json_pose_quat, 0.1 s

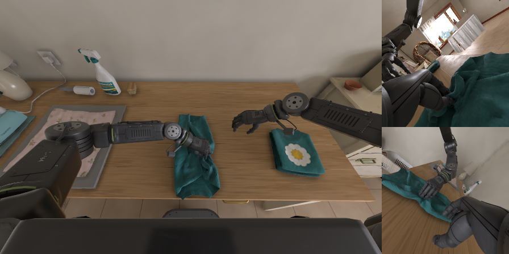R 447 -214 927, 3 15 -99, 17 97 15, 45, tips 13 10 105, 18 68 106, 3 68 105, -11 69 102, -23 70 92. L 373 -62 830, -7 -28 -96, 22 93 -29, 0, tips 12 -31 105, 18 -42 106, 3 -42 106, -11 -38 102, -23 -40 92. Base. Head 0 54. Camera 126 -1 1402, 58 0 -81, 0 -100 0
{"right": {"position": [0.447, -0.214, 0.927], "rotation": [0.007, 0.088, 0.993, 0.074], "gripper": 0.045, "thumb": [0.013, 0.010, 0.105], "index": [0.018, 0.068, 0.106], "middle": [0.003, 0.068, 0.105], "ring": [-0.011, 0.069, 0.102], "little": [-0.023, 0.070, 0.092]}, "left": {"position": [0.373, -0.062, 0.830], "rotation": [0.018, -0.116, -0.982, 0.146], "gripper": 0.000, "thumb": [0.012, -0.031, 0.105], "index": [0.018, -0.042, 0.106], "middle": [0.003, -0.042, 0.106], "ring": [-0.011, -0.038, 0.102], "little": [-0.023, -0.040, 0.092]}, "base": [0.000, 0.000, 0.000], "head": [-0.002, 0.950]}

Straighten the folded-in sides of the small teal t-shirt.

{"right": {"index": [0.018, 0.069, 0.106], "middle": [0.003, 0.067, 0.105], "ring": [-0.011, 0.068, 0.102]}, "left": {"position": [0.374, -0.060, 0.831], "rotation": [0.015, -0.116, -0.984, 0.137], "thumb": [0.014, -0.045, 0.099], "index": [0.017, -0.039, 0.104], "middle": [0.004, -0.046, 0.105], "ring": [-0.012, -0.048, 0.104], "little": [-0.026, -0.051, 0.093]}}
